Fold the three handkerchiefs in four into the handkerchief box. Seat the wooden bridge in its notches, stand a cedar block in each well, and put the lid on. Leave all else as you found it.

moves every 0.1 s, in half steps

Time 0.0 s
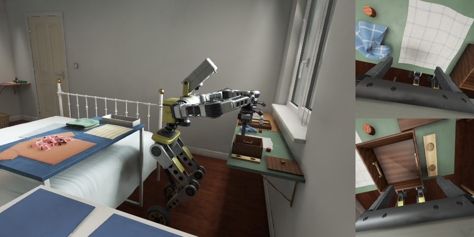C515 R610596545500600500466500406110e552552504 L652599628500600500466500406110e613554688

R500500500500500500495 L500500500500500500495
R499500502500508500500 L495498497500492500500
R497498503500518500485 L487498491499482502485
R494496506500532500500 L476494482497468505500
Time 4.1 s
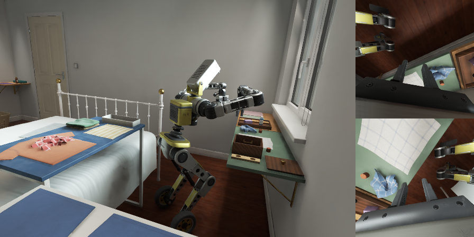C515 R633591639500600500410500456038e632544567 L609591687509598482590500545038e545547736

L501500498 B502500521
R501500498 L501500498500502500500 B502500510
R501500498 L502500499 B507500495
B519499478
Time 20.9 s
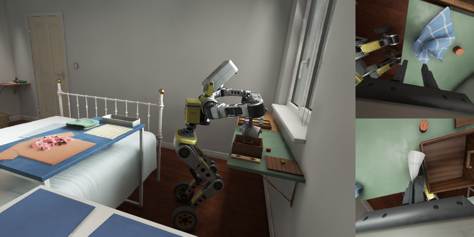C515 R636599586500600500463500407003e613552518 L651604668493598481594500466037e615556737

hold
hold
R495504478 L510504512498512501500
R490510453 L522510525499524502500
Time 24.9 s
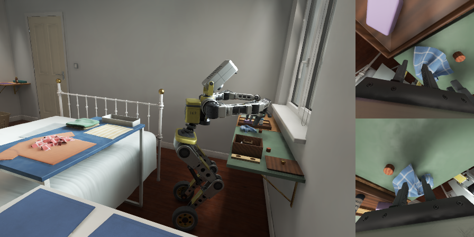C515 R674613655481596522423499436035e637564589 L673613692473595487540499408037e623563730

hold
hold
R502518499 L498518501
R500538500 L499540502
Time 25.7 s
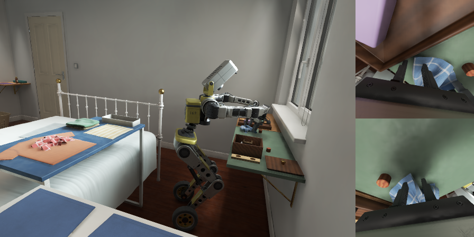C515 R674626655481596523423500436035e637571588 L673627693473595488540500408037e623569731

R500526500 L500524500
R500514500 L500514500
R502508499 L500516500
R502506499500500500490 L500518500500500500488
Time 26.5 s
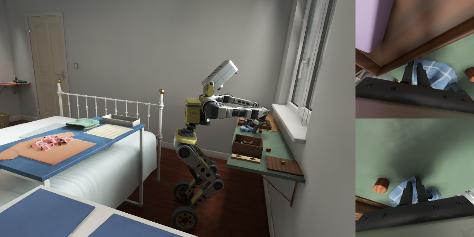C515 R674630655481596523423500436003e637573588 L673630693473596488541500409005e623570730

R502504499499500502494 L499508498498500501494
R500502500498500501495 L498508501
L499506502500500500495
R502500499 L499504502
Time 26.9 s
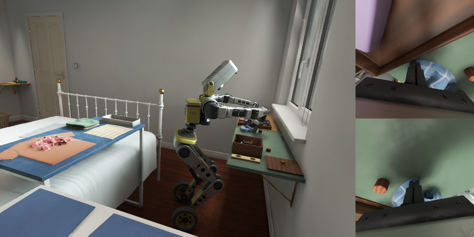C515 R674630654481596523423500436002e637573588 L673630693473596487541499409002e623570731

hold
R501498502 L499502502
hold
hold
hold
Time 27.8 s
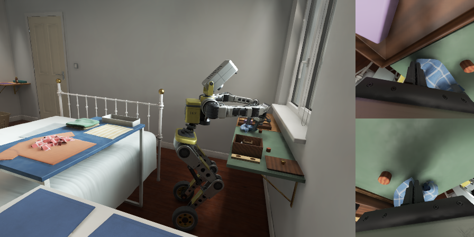C515 R674621654481596522423500436002e637568587 L672622693473596488540500408002e622566731

R477414480502482499500 L483412484500514500500
R468422470504470499500 L476418478501524502500
R462424466506466498500 L471422475501530502500
R457424463504464499500 L470422471500530500500e498446488
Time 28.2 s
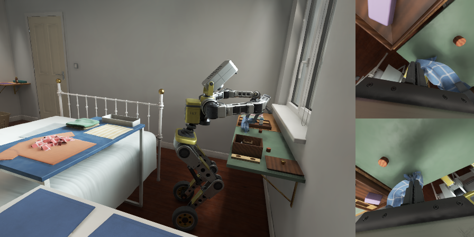C515 R668605649479595521434502425002e638559578 L668605689472596492528500404002e622558730

R455424462504464499500 L468422470500530500500e493428485
R457426461503464497500 L470424470500530500500e492424480
R454432458503464497500 L467432466500530500500e487430479
R448440453504466499500 L462440459501528502500e491446478
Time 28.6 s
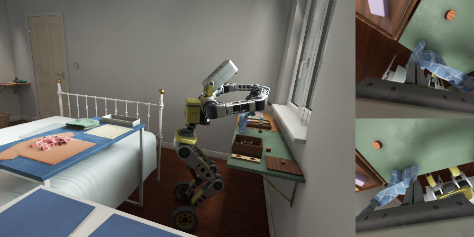C515 R657586640476595517460506408002e637552569 L660587682471596499502500400002e620543726

R439454444504472499500e489478438 L454452447501522502500e497464478
R428468436502478499500 L448468434498518501500e500476481
R422478430502480499500 L445478429498518501500e504478478
R422482430502480501500 L442482428500518500500
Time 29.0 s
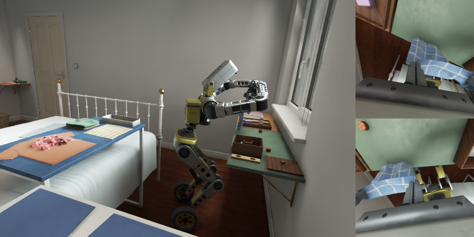C515 R642578626474596515478509403002e634549553 L649578668471596504486500401002e620536721

R422484430501480502500 L442484426500516500500
R422486430500480500500 L442484426498516501500
R421486428502480499500 L442484428499516502500
R420490430502480501500 L443490430501516502500e507476454
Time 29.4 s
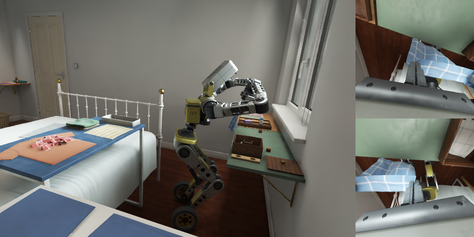C515 R624575611473596512494511401002e628550538 L636575652471596507474500403002e622531713

R420510445504484507500e470514442 L439512444502514506500e507484460
R422538463504488513500e475528451 L436538461504510511500e514502471
R435566486506492519500e488548466 L445566485506506519500e521524487
R453588504506496521500e497562478 L458588505506502521500e527542498
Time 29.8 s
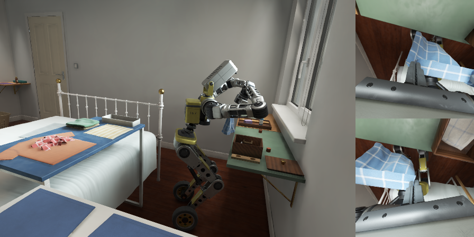C515 R609580602467593512502514401002e623556528 L624580643467594512466500406002e625531706

R477600507504500513500e497562484 L480602508504500513500e526548504
R498604501502500506500e494556487 L499606504
R515602495 L516604497
R530600489499500498500 L531600491499500498500
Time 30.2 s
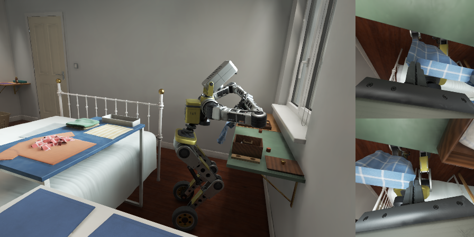C515 R606605603458590515502517401002e622569524 L621605643459590515466500406002e631542705

R555590481496500487500 L553588482496500487500
R577576472492500473500 L576576475492500475500
R591558468491502469500 L592556472493502471500
R598540466491502471500e490500488 L599540469499502469500
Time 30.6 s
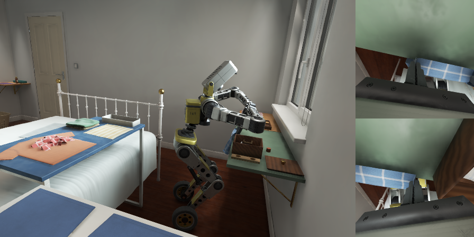C515 R621621598472595511503512401002e619576522 L636621638472595511466501406002e635550700

R601524463495500476500e490494488 L601524469511502469500
R603512462500500479500e491496490 L603512468520504471500
R603506462500502479500e493496492 L604504470525504471500
R603502462500502479500e497496497 L604498470525504471500
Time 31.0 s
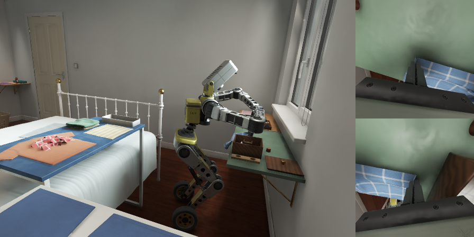C515 R642625590487599510505511401002e617575520 L657625631492597523465519408002e637551683

R601502463500502479500e500496500 L602498471527504471500
R597502462500502481500e500498500 L598500472525504473500
R578504468499502484500e500500500 L581502479522504476500
R560508477500504487500e500500500 L562502485517504480500
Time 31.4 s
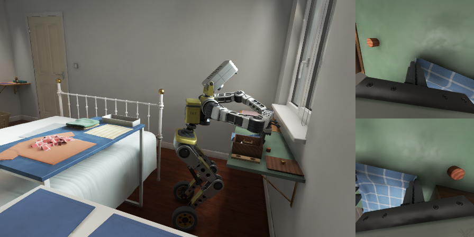C515 R660625583499599512505512401002e617575520 L675625624508592538468538413002e635555662

R547514481498512494500 L546508488511502488500
R538520482498522501500 L538516488505500494500e492546461
R531526486499526502500 L530522489e492548467
R526526490501524502500 L522522491
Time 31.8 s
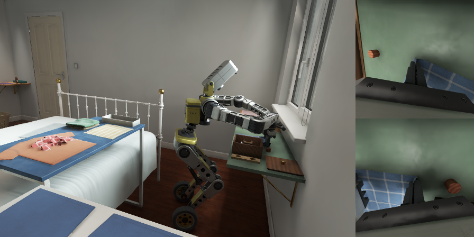C515 R669629580503599511492512401002e618576521 L685629620515589543470545416002e633564652

R515516493500514500500 L513512496
hold
R503504497498502501500
hold
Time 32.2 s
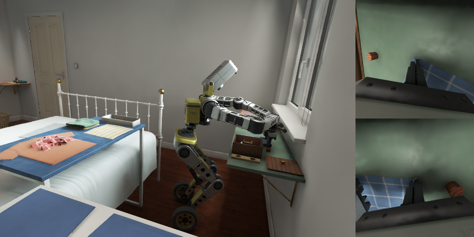C515 R671631579504599511486512402002e619577522 L686630620516589543470546416002e632567650

hold
R501502498496506501500 L501508496487500506500
R501502498492512502500 L499510490476500510500
R502504499493514504500 L497510490470500511500
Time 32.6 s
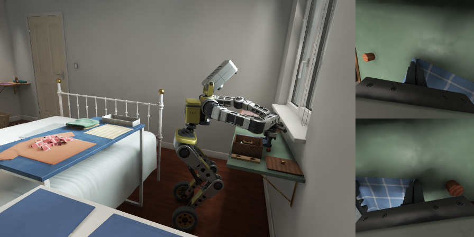C515 R671631579503600509481509402002e619576522 L686630619513593536469538413002e633566653

R502504499493512504500 L495510491468500512500
R502504499493512504500 L496510493468500512500
R502504499492514502510 L497508497469500514510
R503506503492514502500 L499508504469500514500
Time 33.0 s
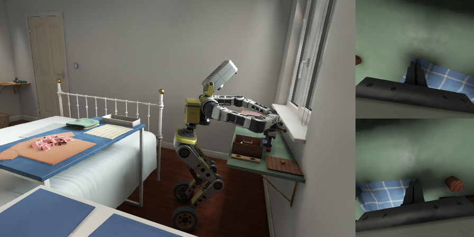C515 R671631579501600503471504404003e621576525 L686631618505599514466515407012e637564665

R502506508493512504523 L502508508470500511514
R501506502495508504500 L504506511481500508500
R498508492498502501511 L504506511495500504512
R496506489500500500500 L504504511
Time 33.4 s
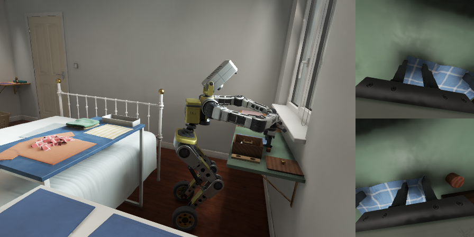C515 R672631579500600500466500406037e623576526 L686631619500600500466500406038e639565673

R496504489 L504502513
R498500492 L503498510
R499492496 L502490506
R499474496 L501472504
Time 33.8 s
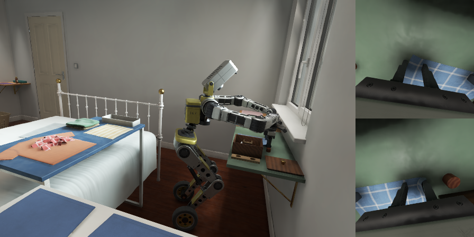C515 R671631578500600500466500406037e622575525 L687631621500600500466500406038e639565674

R497458497500502500500 L500456506500498500500
R485456500500514500500 L489454512499484502500
R475462506500530500500 L477464515497470505500
R474474510500546500500 L476474516497456505500
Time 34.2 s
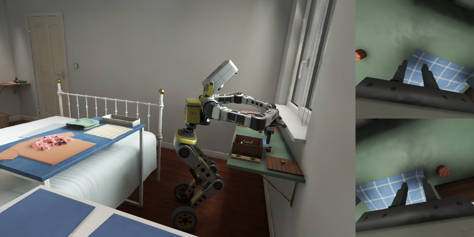C515 R668622578500600500455500410037e621572524 L685622623498600499477499403038e639559679

R476484511500556500500 L476484511496444507500
R476488510500560500500 L474488510496440507500
R474490510500562500500 L472490513496440507500
R472490513500562500500 L471488513497438509500
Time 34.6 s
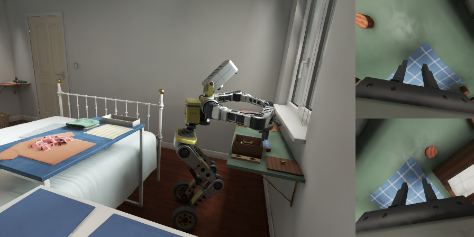C515 R662619580500600500421500439037e620571522 L679618626495600495521496402038e639556686

R471490515501560502500 L471488513497438509500e493482538
R469490514501560502500 L469490514496440507500e491478540
R469490514500562500500 L469490516496440507500e490478541
R469490514498562501500 L469490514497438509500
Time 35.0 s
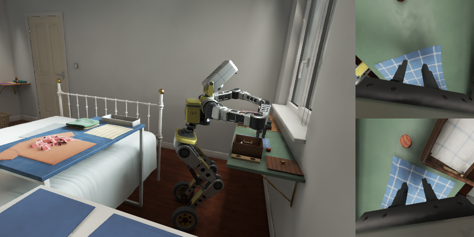C515 R656616583500600500402500480037e619570522 L672616629493599489563496422038e637552695

R471490513498562501500e501490498 L471490513497440509500
R472492513500556500500e497486497 L472490513496444507500
R474492510500550500500e499494498 L476490511496450507500
R481494508500538500500e501498502 L481494508497462505500
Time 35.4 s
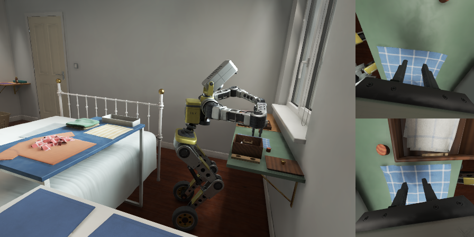C515 R650615586500600500402500518037e619568521 L667614632493598483587498451038e634548703

R487498506500526500500 L489496505499476502500
L495500504499488502500
R498498501
hold
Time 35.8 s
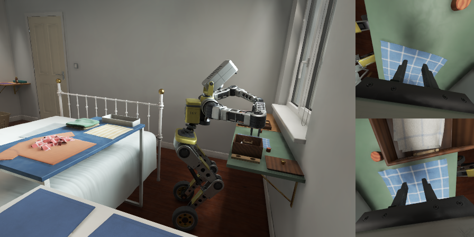C515 R648614587500600499406500534037e619568522 L665613633493598481594500466038e633548705

hold
hold
R501520498 L501520496
R503540497500502500500 L501540491
R503554495 L503554491
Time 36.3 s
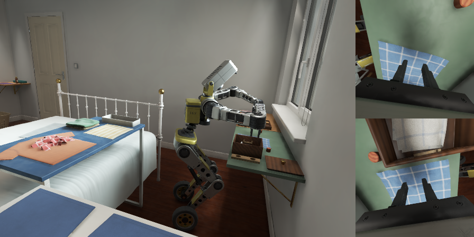C515 R648618586500600499406500534037e619570521 L665618632493598481594500466038e634550704

R503558495 L501558491
R501554498 L501554496
R500544500 L499542498
R500526500 L500526500
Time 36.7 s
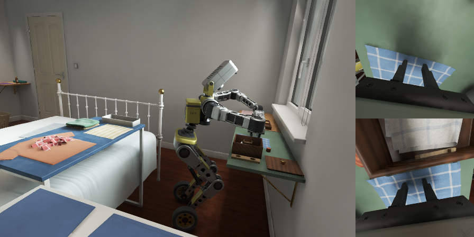C515 R648629586500600500406500535037e618575521 L665629631493598481594500466038e636555703

R500512500 L500512500
R500506500 L500506500
R500504500500500500489 L500506500500502500489
R500504500
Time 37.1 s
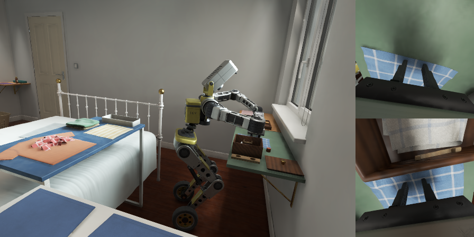C515 R648631586500600500406500535026e618576521 L665631631493598481594500465028e636557702

R500506500501500502490 L500506500500500500490
R500508500501500502490 L500506500500500500490
R500508500500500500492 L501508502502500501491
R500508500500500500492 L501506502501500502491
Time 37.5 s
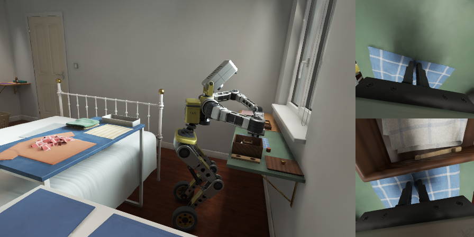C515 R648631586500600500406500535015e618576521 L665631631493598481594500465009e636557702

R500506500501500502492 L501506502500500500495
L500504500
R499504498500500500495 L500502500
R498502499
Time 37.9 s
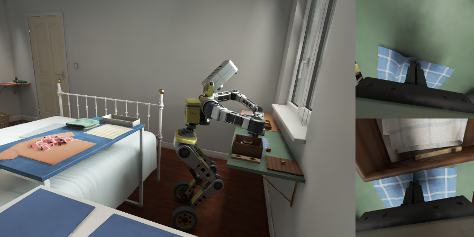C515 R648631586500600500406500535002e618576521 L665631631493598481594500465002e636557702

L500500500
R500502500
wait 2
R500482500 L501480502
R500458500 L501458502
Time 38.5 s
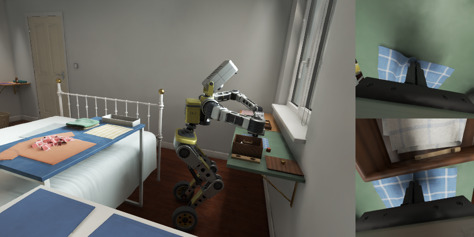C515 R648631586500600500406500535002e618576521 L665630631493598481594500465002e636556702

R504432499 L504432499e492462500
R508414498 L508414498
R515404500 L512404498
R513410502 L511410503
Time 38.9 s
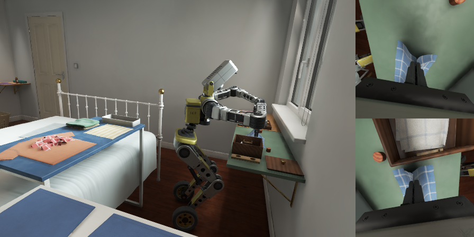C515 R650615586500600500406500535002e619568521 L666614631493598481594500465002e634547703

R490446509 L490446509
R461490516e501488504 L464490517500498500500
R444532523e496504495 L444532521
R436560524 L436560524
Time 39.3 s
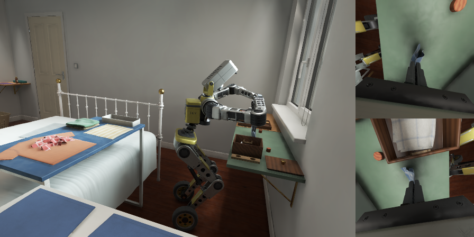C515 R645606588500600500406500535002e620565522 L662606633494598481594500466002e631545708

R436572522 L434572522e490514536
R437568521 L437568521e490510530
R445558519 L445558519
R453546517 L453548517
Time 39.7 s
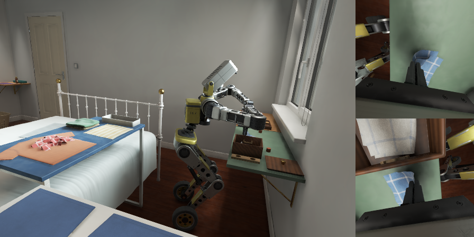C515 R631621593500600500406500535002e620572522 L648621638494598481594500466002e629547715

R459538515 L459538515
R464532513500498500526 L464532513501500502526
R480518508 L479518506
hold
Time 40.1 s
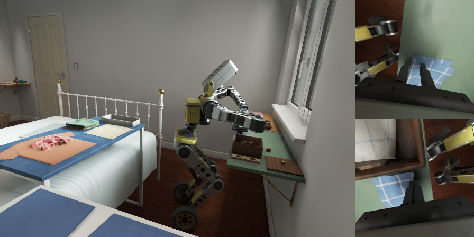C515 R623629596500600500406500534002e621575524 L639629641493598481594500466028e628550718

L500500500
R500500500
hold
R496496501 L496496501
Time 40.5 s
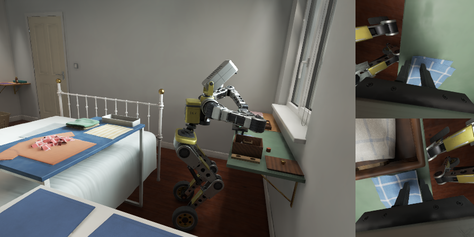C515 R623629597500600500406500534028e621576524 L639629641493598481594500466028e628550718

R483470505 L481470508
R472444513500498500500 L472444517500500500503
R496448520500482500500 L494442533
R529466525500462500503 L526452551500500500503
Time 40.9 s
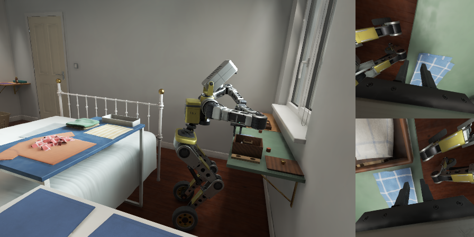C515 R620620599500600500404500529028e624571527 L636619645493598481594500466031e624546723

R549474529501450502500 L546452568e458492548
R554476532501442502503 L550448575500500500503
R546482528500440500500 L546450569
R537490524499440498506 L541458559
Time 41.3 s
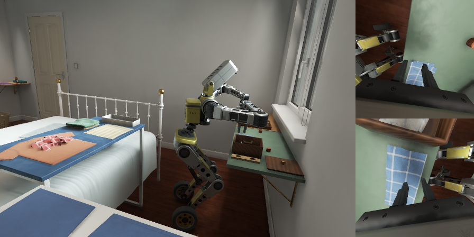C515 R631615605499600500401499487034e628569534 L646608660493598480594500466037e615545733

R529498520500440500500 L530470543
R524500518500440500506 L520480530
R522502516502442499500 L511490515
R522504516502442499506
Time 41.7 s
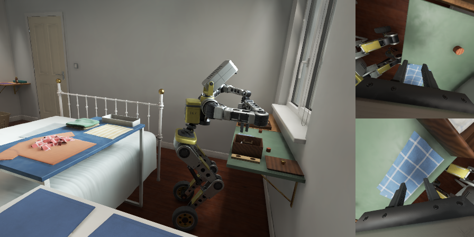C515 R636615609500600499414499450046e631570538 L651603667493598481594500466037e612545736

R520506517500440500500
R520506517500440500505e509494516
R519504515502446499500e507494515
R517502514502452499500
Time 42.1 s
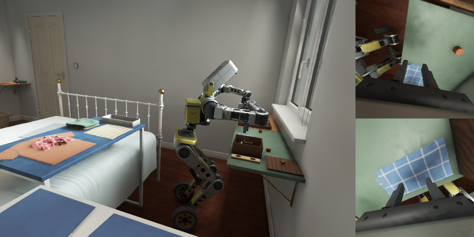C515 R641616613499600500448500415057e633570542 L651604668493598481594500466037e612546736

R512502511500464500500
R508502506500476500500
R505502503500488500500
R502500501500498500503
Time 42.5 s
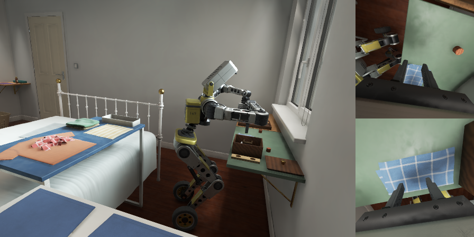C515 R643616615499600500466500406057e633570544 L651603668493598481594500466037e612546736

hold
hold
hold
hold
R499516496
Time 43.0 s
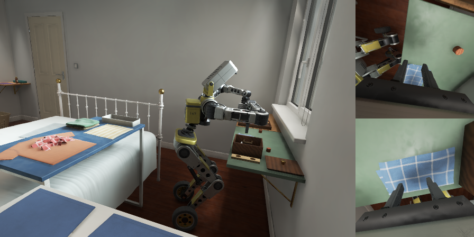C515 R643617615499600500465500406060e633570544 L651603668493598481594500466037e612546736

R496534493500502500500
R496546493500504500500
R498550494500504500500
R499546496
